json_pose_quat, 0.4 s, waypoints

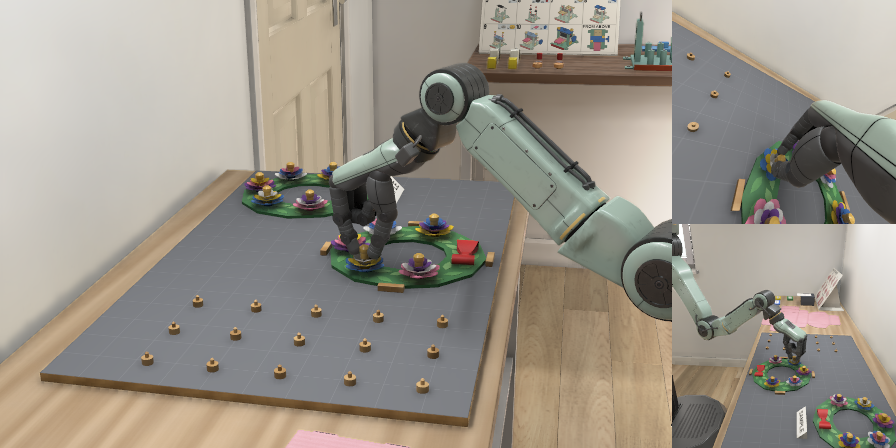R 663 -266 58, 3 -2 -100, 92 -40 4, 4, tips 19 37 149, 22 68 150, 8 52 87, -13 48 78. Camera 461 947 550, 18 -92 -35, -98 -18 -3
{"arm": {"position": [0.663, -0.266, 0.058], "rotation": [0.016, 0.836, 0.549, 0.009], "gripper": 0.004, "thumb": [0.019, 0.037, 0.149], "index": [0.022, 0.068, 0.150], "middle": [0.008, 0.052, 0.087], "ring": [-0.013, 0.048, 0.078]}}

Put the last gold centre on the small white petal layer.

{"arm": {"position": [0.663, -0.266, 0.057], "gripper": 0.006, "thumb": [0.019, 0.036, 0.149], "index": [0.022, 0.069, 0.151]}}
